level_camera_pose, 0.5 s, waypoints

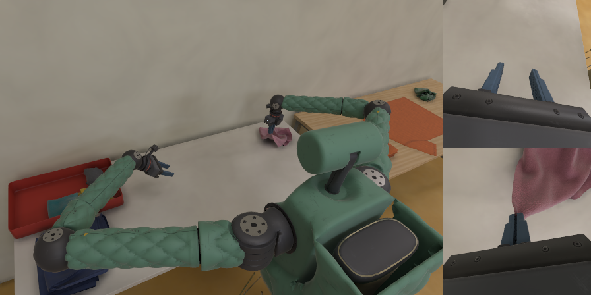R 392 1047 1418, 0 100 1, 82 0 57, 3. L -167 1008 995, 69 62 38, 48 0 -87, 49. Base. Camera 1990, 6 65 76, 100 -9 0
R598762605500600501582500557003 L458752499569562538548500413049 B500500500

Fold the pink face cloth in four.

R583742590500600500582500558000 L458752499569562538549500413049
